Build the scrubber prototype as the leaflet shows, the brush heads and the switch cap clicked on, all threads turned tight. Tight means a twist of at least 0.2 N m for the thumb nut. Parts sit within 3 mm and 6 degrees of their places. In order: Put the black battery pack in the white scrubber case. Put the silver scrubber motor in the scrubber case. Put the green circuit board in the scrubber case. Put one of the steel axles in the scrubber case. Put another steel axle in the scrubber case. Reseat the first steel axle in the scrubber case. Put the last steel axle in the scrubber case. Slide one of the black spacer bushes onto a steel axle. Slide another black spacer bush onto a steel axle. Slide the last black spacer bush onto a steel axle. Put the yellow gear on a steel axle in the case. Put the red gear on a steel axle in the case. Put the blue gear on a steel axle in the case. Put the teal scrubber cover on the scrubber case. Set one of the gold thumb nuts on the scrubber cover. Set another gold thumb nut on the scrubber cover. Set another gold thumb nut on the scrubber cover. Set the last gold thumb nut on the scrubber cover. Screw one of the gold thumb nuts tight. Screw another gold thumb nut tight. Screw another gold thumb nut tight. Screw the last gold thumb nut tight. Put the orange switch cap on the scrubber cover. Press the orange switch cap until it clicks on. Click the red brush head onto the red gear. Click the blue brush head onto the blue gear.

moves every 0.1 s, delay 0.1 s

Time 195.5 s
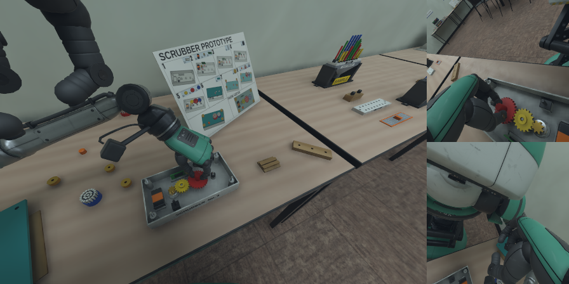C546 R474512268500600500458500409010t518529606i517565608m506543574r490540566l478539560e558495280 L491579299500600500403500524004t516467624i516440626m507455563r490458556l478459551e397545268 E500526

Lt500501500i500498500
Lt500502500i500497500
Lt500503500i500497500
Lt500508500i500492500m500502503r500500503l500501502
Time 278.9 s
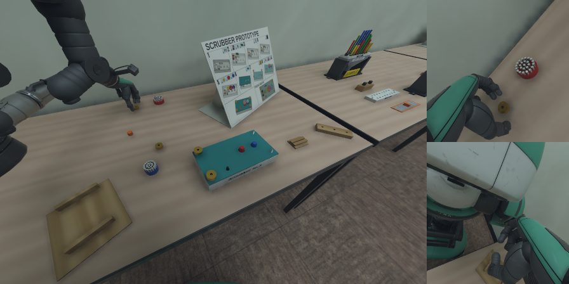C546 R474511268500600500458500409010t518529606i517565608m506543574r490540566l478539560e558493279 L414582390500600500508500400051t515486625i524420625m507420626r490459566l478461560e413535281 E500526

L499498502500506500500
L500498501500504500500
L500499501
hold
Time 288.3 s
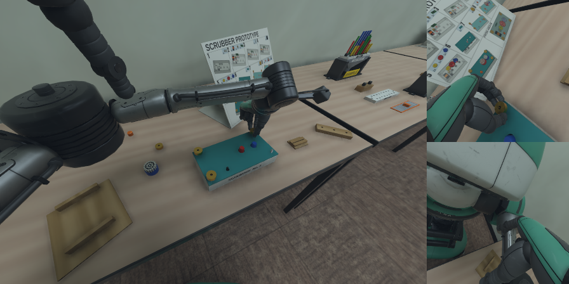C546 R474512268500600500458500409093t515493624i523599626m506602625r490540566l478539560e558493279 L536575339500600500499500400019t514471624i524436625m506437626r490457556l478458551e453530289 E500526

Rt500512500i500494498m500488500 Lt500501500i500498500m500498500
Rt500512500i500493499m500487500 Lt500502500i500498500m500497500
Rt500507500i500489500m500489500 Lt500503500i500497500m500497500
Rt500505500i500494500m500495500 Lt500506500i500494500m500494500r500502503l500500502
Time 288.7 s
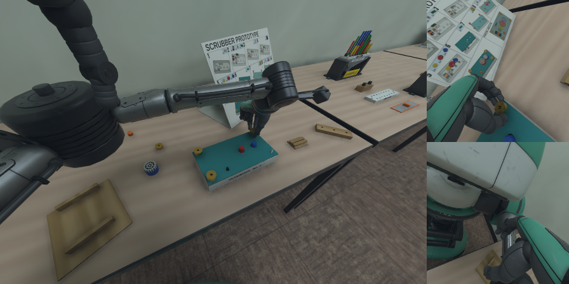C546 R474512268500600500458500409062t515510624i523588625m506585625r490540566l478539560e558493279 L536575339500600500499500400023t514473625i524434625m506435626r490457556l478458551e453530289 E500526

Ri500495500m500497500 Li500495500r500503504l500501503
Rt500502500i500499500 Lt501503500r500502506l501502506
Rt500503500i500499500m500498500r500500498l501501498
Rt500501500i500499500m500499500r500500501l501500500 Ll500500503
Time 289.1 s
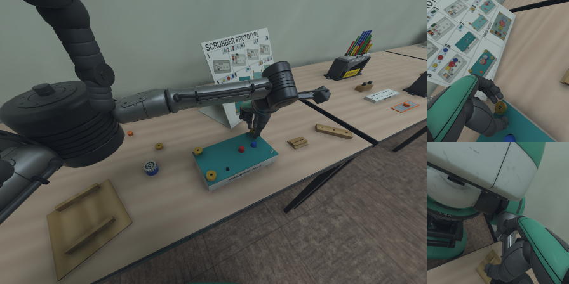C546 R474512268500600500458500409053t515513624i523582625m506581625r490540566l478539559e558493279 L536575339500600500499500400034t515478625i524429625m506429626r490460561l479460556e453530289 E500526

Rr500500501 Lr500500502l500500502
Rt500499500l500500501 Lr500500502l500500502
Lr500500502
L497493501r500500502
L491482502500501500500l500501501
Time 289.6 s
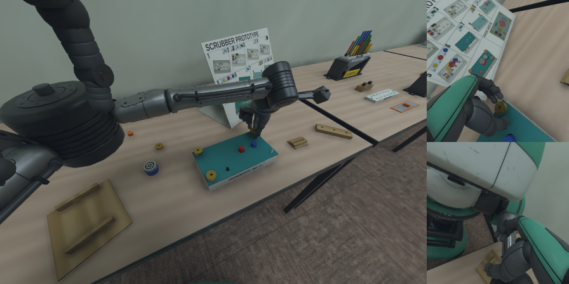C546 R474512268500600500458500409052t515514624i523581625m506580625r490540566l479539560e558493279 L536575339500600500499500400034t515478625i524429625m506429626r490460565l478460559e453530289 E500526

L476476506500504500500e475488501
L457479511500508500500e455490500
L444483514500510500500e444495496
L440484515500511500500e442498491
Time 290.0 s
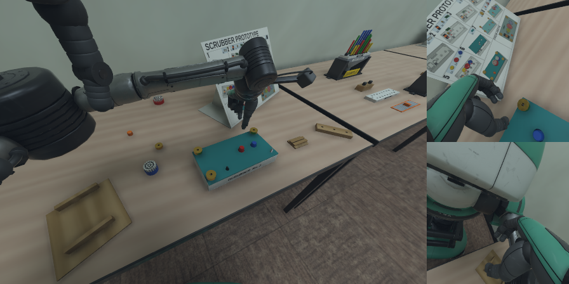C546 R474511268500600500458500409052t515514624i523581625m506580625r490540566l479539560e558493279 L523567342500600500492500400034t515478625i524429625m506429626r490460566l478461560e443525289 E500526

L441483515500511500500e446498487
L441485515500511500500e451500485
R498506506500504500500 L441484515499511500500e456500483
R494517518500510500500 L441484515499511500500e460501481
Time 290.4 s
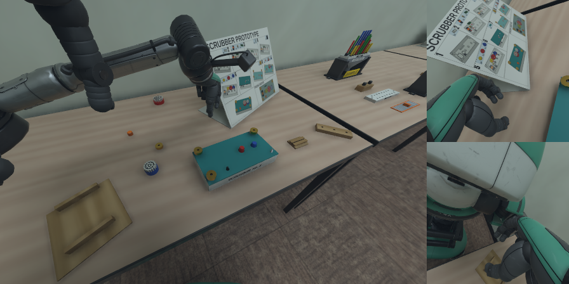C546 R474512268500600500457500410052t515514624i523581625m506580625r490540566l479539560e558493279 L498560348500600500476500403034t515478625i524429625m506429626r490460566l478461560e420525284 E500526

R491529531500517500500e506517509 L441484516500511500500e465501481
R488538541500523500500e507523511 L441485516500511500500e470501481
R485544547500527500500 L441484515500511500500e475500483
R485545549501528500500 L441483515500511500500e480499485
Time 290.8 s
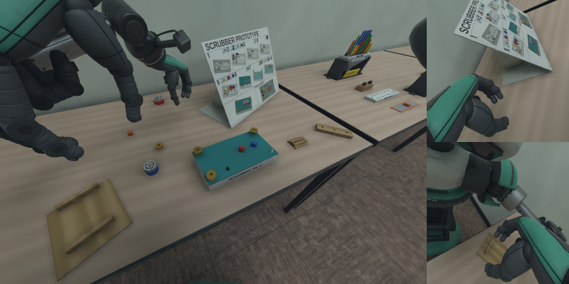C546 R470525282500600499434500425052t515514624i523581625m506580625r490540566l479539560e560500282 L473554355500600500460500408034t515478625i524429625m506429626r490460566l478461560e405526276 E500526

R485546548501528500500 L442484515500511500500
R485545548501528500500 L444484515500510500500
R485545549500528500500e497513504 L452487513500509500500
R485545549501528501500e493511504 L463490509500507500500
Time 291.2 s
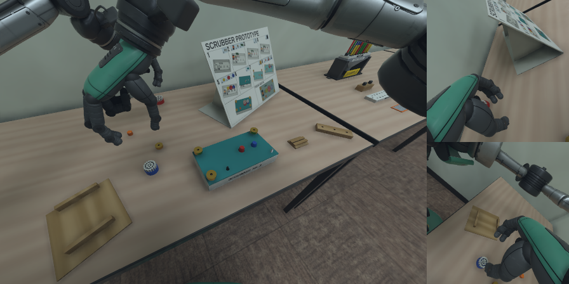C546 R464544302501600499410500457052t515514624i523581625m506580625r490540566l479539560e561507285 L449547361500600500447500415034t515478625i524429625m506429626r490460566l478461560e398525271 E500526

R484546548501528501500e489512504 L477494505501504501500
R485546548501527500500e484515504 L490497502501502501500
R486548543501524500500e481517504
R489549534501520500500e484518503 L501499500
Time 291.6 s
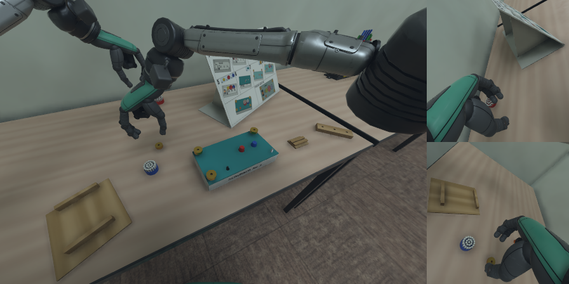C546 R458563323501600499400501494052t515514624i523581625m506580625r490540566l479539560e556512286 L440545363500600500442500418034t515478625i524429625m506429626r490460566l478461560e398525271 E500526

R493544522501513500500e489518502
R497533510501507501500e495514502
R499521504
R500512500
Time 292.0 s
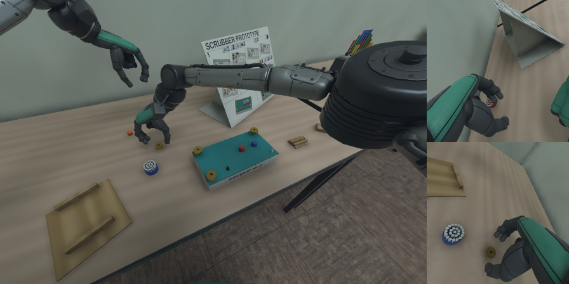C546 R456580331500600499401500511052t515514624i523581625m506580625r490540566l479539560e550520287 L441545363500600500442500418034t515478625i524429625m506429626r490460566l478461560e398525271 E500526

R499506500
hold
R500500500
hold
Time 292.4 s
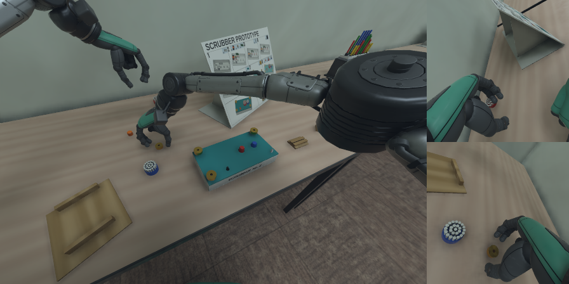C546 R455583331500600500401500511052t515514624i523581625m506580625r490540566l479539560e550522288 L441545363500600500442500418034t515478625i524429625m506429626r490460566l478461560e398525271 E500526

hold
hold
hold
R501499499
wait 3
R499504502t500505500i500495500m500495500
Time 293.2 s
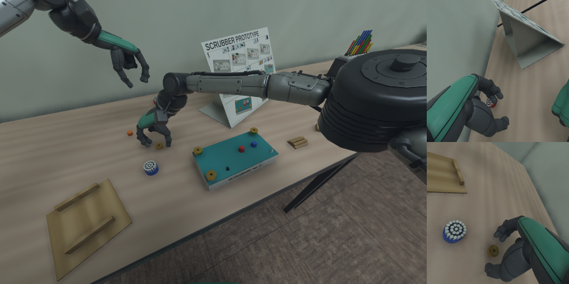C546 R456583331500600500401500511052t515514624i523581625m506580625r490540566l479539560e551521288 L441545363500600500442500418034t515478625i524429625m506429626r490460566l478461560e398525271 E500526

R498508503500499500500
R498509502t500505500i500495500m500495500
R499507501t500504500i500495500m500496500
R500505500t499500500i501500500m501500500
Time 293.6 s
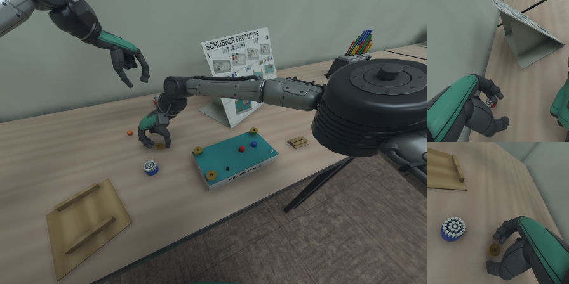C546 R455586332500600499400500510042t515519624i523575625m506574625r490540566l479539560e549524288 L441545363500600500442500418034t515478625i524429625m506429626r490460566l478461560e398525271 E500526

Rt500505500i500498500m500498500r500500499l500500499
R500503500t500509498i500496499m500496499r500500497l500500497
Rt501512498i499494499m500494499l501500497
Rt500512498i500495499m500495499r500500497
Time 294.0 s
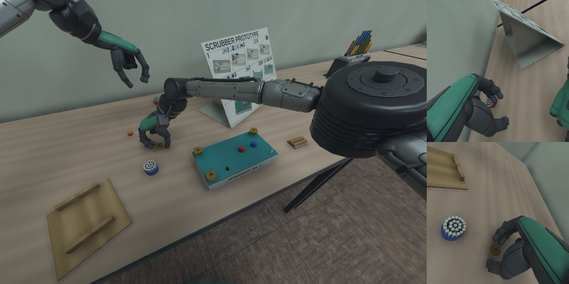C546 R455586332500600500400500510034t516523624i523571625m506571625r490540564l479539558e549524288 L441545364500600500442500418034t515478625i524429625m506429626r490460566l478461560e398525271 E500526

Rt499497501i500502501m500502501r500500502l500500502
Rt499492502i501503501r500500502l500500502 L500499500
Rt499496502i501501501m500499501r500500503l500500503
R501501500t500501501i500496500m500496500
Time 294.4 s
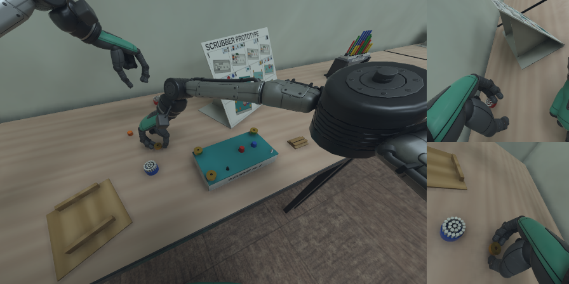C546 R455586332499600500400500510030t515526624i524571625m506570625r490540565l479539559e549525288 L441545364500600500442500418034t515478625i524429625m506429626r490460566l478461560e398525271 E500526

R501500500t500503500m500495500
Rt500504500i500495500m500495500
R500500500t500504500i500496500m500495500
Rt500504500i500495500m500495500
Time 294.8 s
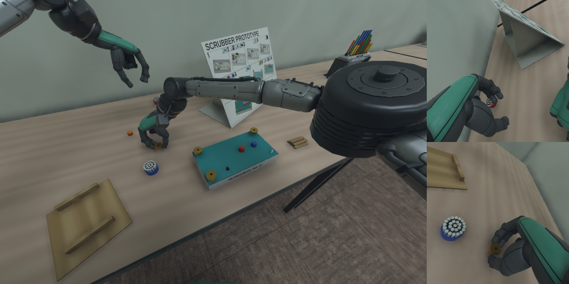C546 R455586332500600500400500510022t515528624i524566625m506564625r490540566l479539560e549524288 L441545364500600500442500418034t515478625i524429625m506429626r490460566l478461560e398525271 E500526

Rt499500500i500497500m500501500
Rt500505498m500499499r500500499l500500499
Rt500510497i499497499m500497498r500500497l500500498
Rt501513496i499495498m500494498l501500497
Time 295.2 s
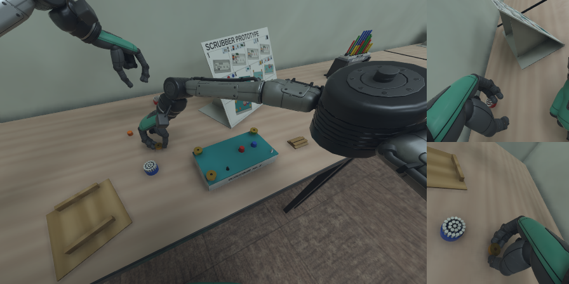C546 R455586332500600500400500510020t515529624i524564626m506564625r490540566l479539559e549524288 L441545364500600500442500418034t515478625i524429625m506429626r490460566l478461560e398525271 E500526

Rt501511497r500500497
R500497500i499494498r500500497l501500497
R503483500r500500497
R508467499t501509498i499495499m500496499r500500497l500500498e510480499
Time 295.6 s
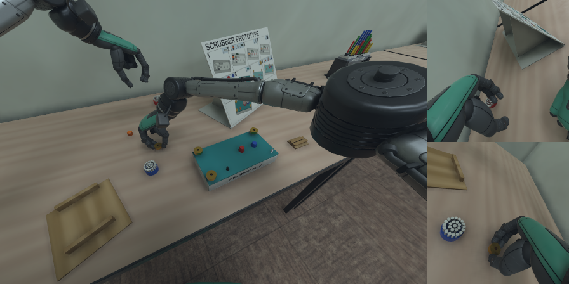C546 R455585332500600499400500510018t515530624i524564625m506563625r491540562l479539556e549524288 L441545364500600500442500418034t515478625i524429625m506429626r490460566l478461560e398525271 E500526

R525459496t501507499i499496499m500497499r500500497l500500498e528474498
R544463493l500500498e546475496
R559476492500500500500t501508498r499501498l500501498e559482492
R566489490t501510497i500495498m500496498e563489487
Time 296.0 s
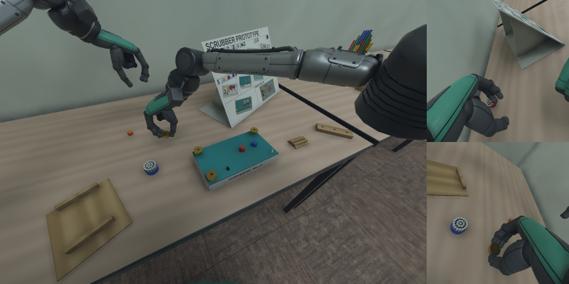C546 R468570330500600500400500510019t516530624i523564625m506563625r491540558l479539553e560515287 L441545363500600500442500418034t515478625i524429625m506429626r490460566l478461560e398525271 E500526

R569496490t501511497i500494498m500495498l500501499e562496483
R569497489r500501499l500501499e560500478
R569498489e557504474
R569498490r500501499l500501499e553505470
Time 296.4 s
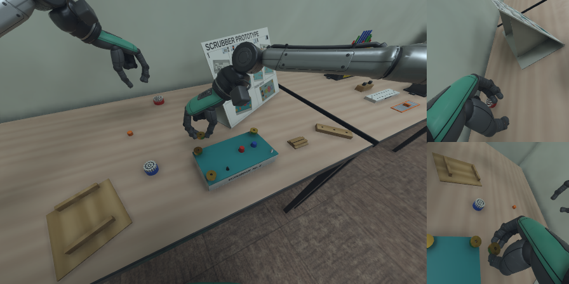C546 R496568326499600500401499510018t516530624i524564625m507562625r490541557l478541552e586512280 L441545364500600500442500418034t515478625i524429625m506429626r490460566l478461560e398525271 E500526

R569498490r500501499e549508467
R569498490e545510464
R567498490500500499500e540509462
R564498490e534508462
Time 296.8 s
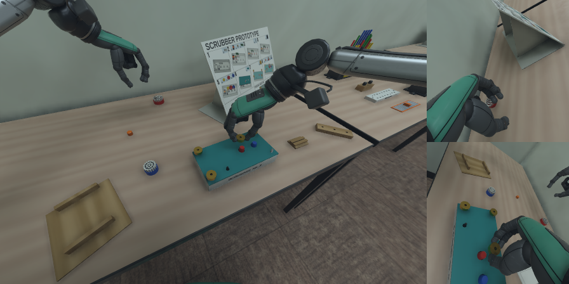C546 R525567322499600500401499510018t516530624i524564625m507562625r490542556l478542551e607515266 L441545364500600500442500418034t515478625i524429625m506429626r490460566l478461560e398525271 E500526

R552499492499500499500
R537499495
R520500497
Rt500509498i499495499m499496499r500501499
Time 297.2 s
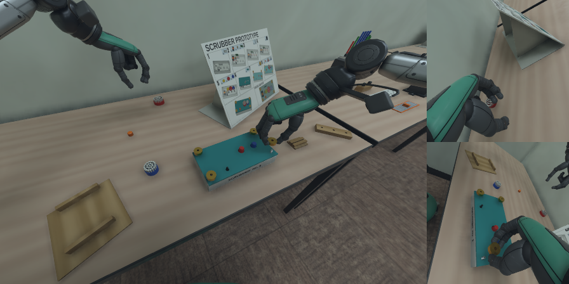C546 R544567319499600500401499510018t516530624i524564625m507562625r490542556l478542551e618519253 L441546364500600500442500418034t515478625i524429625m506429626r490460566l478461560e398525271 E500526

Rt500507498i499496499m499497499
Rr500501500
R501501500
R502506501
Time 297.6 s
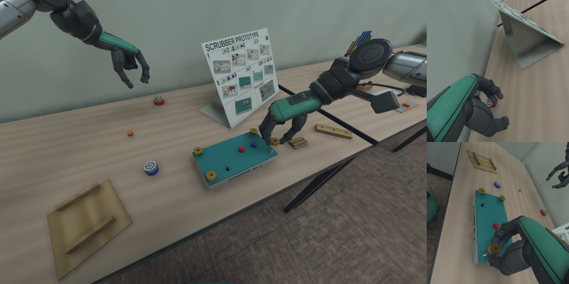C546 R545567319500600500401500510019t516530624i524564625m506563625r490543556l478542551e619519252 L441546364500600500442500418034t515478625i524429625m506429626r490460566l478461560e398525271 E500526

R503512501
R503512500
R501509500
R500506500
